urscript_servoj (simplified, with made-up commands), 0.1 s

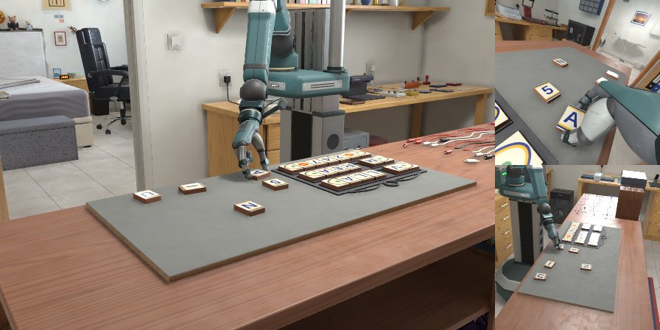R joints -46 55 94 -13 37, 497 493 27, -12 39 -91, 96 29 0, 33, tips 16 13 124, 15 78 125, 7 44 68. Torso joints 690. Base. Camera 1181 1505 384, -52 -81 -27, -84 55 -1
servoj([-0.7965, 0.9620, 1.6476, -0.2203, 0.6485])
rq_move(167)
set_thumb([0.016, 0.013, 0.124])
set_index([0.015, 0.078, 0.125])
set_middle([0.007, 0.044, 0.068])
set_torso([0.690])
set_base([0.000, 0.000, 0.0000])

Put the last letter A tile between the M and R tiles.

servoj([-0.7949, 0.9484, 1.6531, -0.2150, 0.6473])
rq_move(206)
set_thumb([0.017, 0.034, 0.121])
set_index([0.017, 0.057, 0.121])
set_middle([0.007, 0.044, 0.065])
set_base([0.000, 0.000, 0.0007])
